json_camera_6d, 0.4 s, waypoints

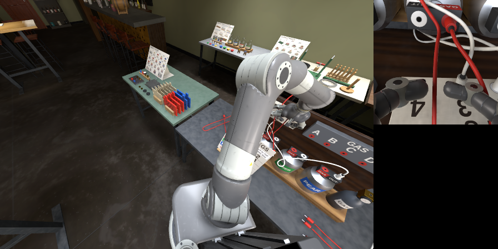R 601 -14 765, 24 37 90, -69 -59 42, 19, tips 0 -22 158, 30 124 157, 0 20 160, -30 123 158. Base. Camera 1668, 0 -64 -77
{"arm": {"position": [0.601, -0.014, 0.765], "rotation": [-0.687, 0.718, -0.115, -0.687, -0.589, 0.425], "gripper": 0.019, "thumb": [0.000, -0.022, 0.158], "index": [0.030, 0.124, 0.157], "middle": [0.000, 0.020, 0.160], "ring": [-0.030, 0.123, 0.158]}, "base": [0.000, 0.000, 0.000]}

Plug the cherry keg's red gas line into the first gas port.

{"arm": {"position": [0.604, -0.015, 0.768], "rotation": [-0.687, 0.718, -0.115, -0.687, -0.589, 0.425], "gripper": 0.019, "thumb": [0.000, -0.022, 0.158], "index": [0.030, 0.124, 0.157], "middle": [0.000, 0.021, 0.160], "ring": [-0.030, 0.124, 0.156]}, "base": [0.000, 0.000, 0.000]}
